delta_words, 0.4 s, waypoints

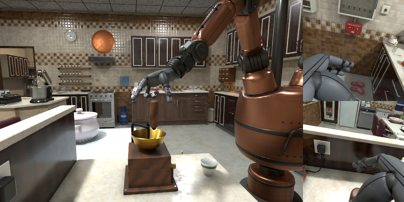R 0 58 472, -15 78 -61, -97 0 23, 81, tips 13 -9 103, 20 88 105, 6 89 105, -8 35 62. L 767 -83 486, -74 54 -40, -52 -9 85, 81, tips 13 10 103, 18 -89 104, 3 -89 105, -11 -90 102. Camera 1264, 0 13 99, 100 0 0

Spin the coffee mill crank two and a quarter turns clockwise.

R right 36 up 48 away 29 tipaway 0t500499500i500501500m500500500r500499494 L right 1
